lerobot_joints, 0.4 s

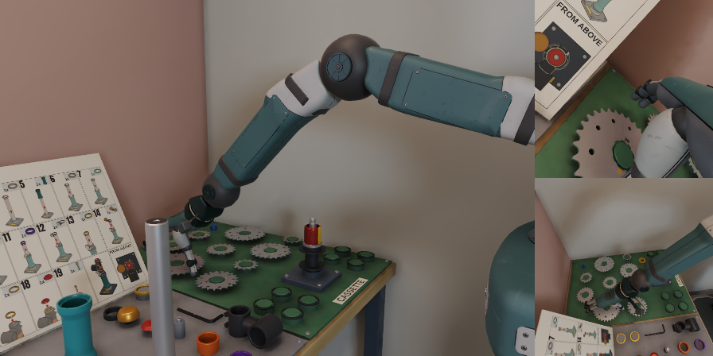R joints 0 65 71 -3 0, 806 16 22, 17 0 -98, 98 0 17, 96, tips 15 -28 114, 21 122 114, 4 122 115. Torso joints 646. Base. Camera 83 632 405, 58 -79 -20, -81 -59 -1
{"j1.pos": -0.1, "j2.pos": 64.9, "j3.pos": 70.6, "j4.pos": -2.5, "j5.pos": -0.1, "grip.pos": 100, "thumb_x.pos": 15.0, "thumb_y.pos": -28.1, "thumb_z.pos": 113.7, "index_x.pos": 21.4, "index_y.pos": 121.7, "index_z.pos": 114.3, "middle_x.pos": 3.9, "middle_y.pos": 121.8, "middle_z.pos": 115.2, "t1.pos": 645.9, "forward.pos": 0.0, "left.pos": 0.0, "turn_left.pos": 0.0}

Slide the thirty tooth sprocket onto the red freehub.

{"j1.pos": 0.7, "j2.pos": 65.3, "j3.pos": 69.8, "j4.pos": -2.1, "j5.pos": -0.1, "grip.pos": 100, "thumb_x.pos": 15.1, "thumb_y.pos": -28.3, "thumb_z.pos": 113.3, "index_x.pos": 21.4, "index_y.pos": 121.4, "index_z.pos": 113.9, "middle_x.pos": 3.9, "middle_y.pos": 122.0, "middle_z.pos": 115.1, "t1.pos": 645.9, "forward.pos": 0.0, "left.pos": 0.0, "turn_left.pos": 0.0}
